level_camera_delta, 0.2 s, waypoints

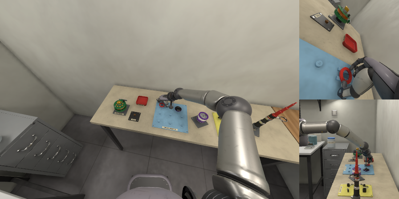R 95 604 473, 0 100 1, -79 -1 62, 22, tips 14 15 91, 14 63 92, 6 36 59, -8 34 52. Base. Camera 620, 0 75 66, 100 0 0

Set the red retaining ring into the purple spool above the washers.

R505490498500500500485t500506498i501493498m500500498r500500498 B500500500
